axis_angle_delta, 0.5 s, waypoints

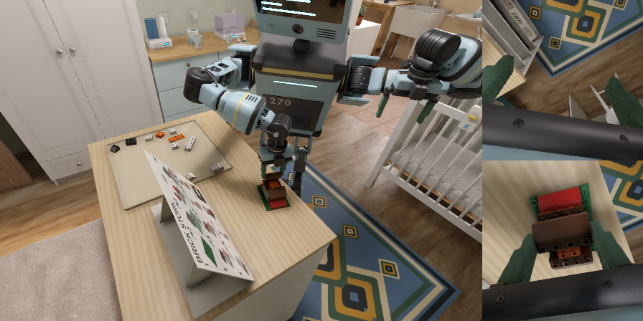R 446 -20 936, 0 0 -100, -48 87 0, 63. L 338 340 1185, 0 0 -100, 0 100 0, 110. Base. Camera 1100 17 1583, -72 -18 -67, -25 97 2

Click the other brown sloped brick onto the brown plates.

right position: 0.1 0.0 -2.3; rotation: 0.56 -0.46 0.69 0.1; gripper: 5.3
left position: 0.0 0.0 0.0
